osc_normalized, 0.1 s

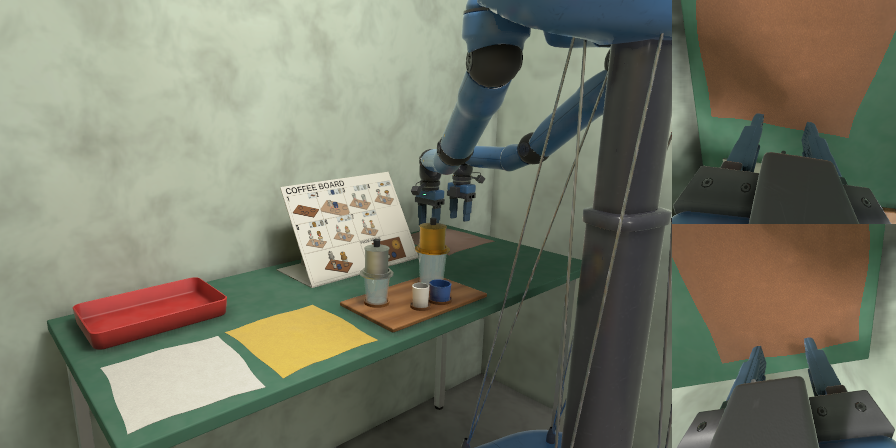R 666 -177 75, 0 0 -100, 98 20 0, 50. L 631 -16 74, -1 0 -100, -98 -21 1, 50. Base. Camera -866 1035 552, 88 -41 -26, -42 -91 -1

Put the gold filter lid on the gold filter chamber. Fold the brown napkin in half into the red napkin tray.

[-0.002, -0.001, -0.058, 0.000, 0.000, 0.000, -0.07, -0.004, -0.004, -0.062, 0.000, 0.000, 0.000, -0.07, 0.000, 0.000, 0.000]
